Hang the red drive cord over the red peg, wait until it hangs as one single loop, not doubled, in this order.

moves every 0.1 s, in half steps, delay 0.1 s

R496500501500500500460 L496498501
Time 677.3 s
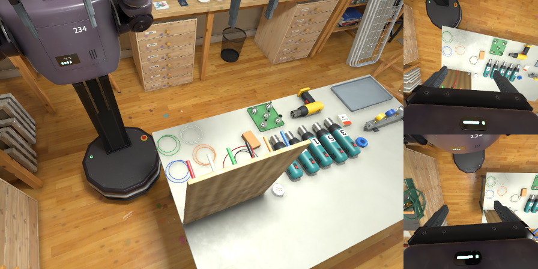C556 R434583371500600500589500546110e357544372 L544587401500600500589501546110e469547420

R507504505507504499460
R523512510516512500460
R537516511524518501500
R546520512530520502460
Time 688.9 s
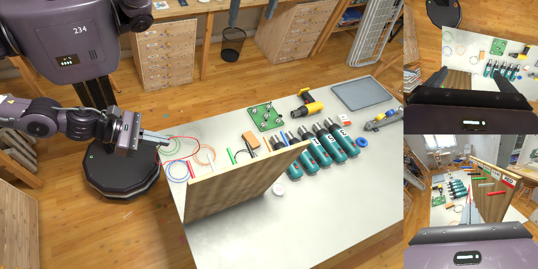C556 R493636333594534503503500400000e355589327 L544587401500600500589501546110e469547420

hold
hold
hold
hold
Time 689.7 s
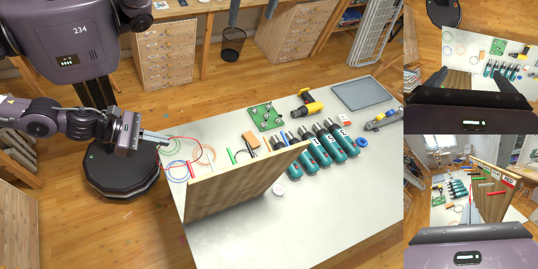C556 R493636333594534503503500400000e355589327 L544587401500600500589501546110e469547420

hold
hold
hold
hold
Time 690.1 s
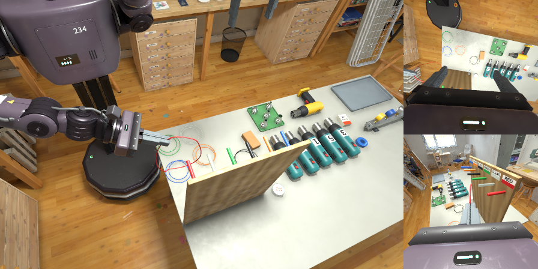C556 R493636333594534503503500400000e355589327 L544587401500600500589501546110e469547420

hold
hold
hold
hold
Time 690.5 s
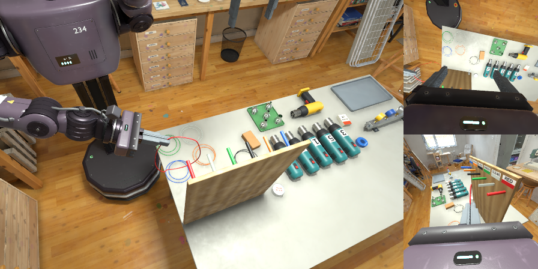C556 R493636333594534503503500400000e355589327 L544587401500600500589501546110e469547420

hold
hold
hold
hold
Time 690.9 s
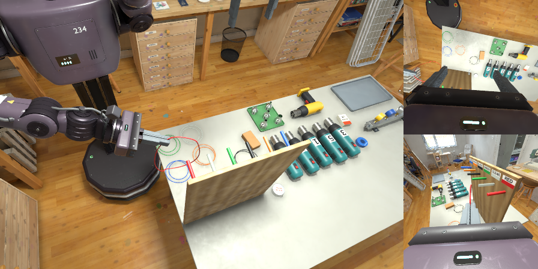C556 R493636333594534503503500400000e355589327 L544587401500600500589501546110e469547420

hold
hold
hold
hold
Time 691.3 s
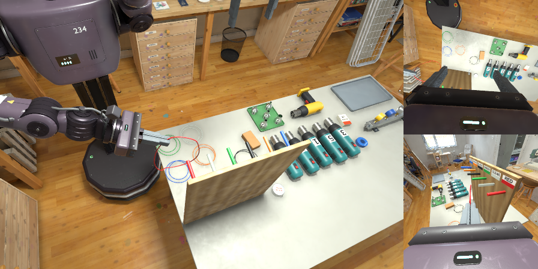C556 R493636333594534503503500400000e355589327 L544587401500600500589501546110e469547420

hold
hold
hold
hold
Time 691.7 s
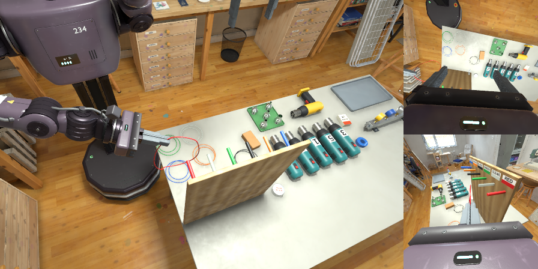C556 R493636333594534503503500400000e355589327 L544587401500600500589501546110e469547420

hold
hold
hold
hold
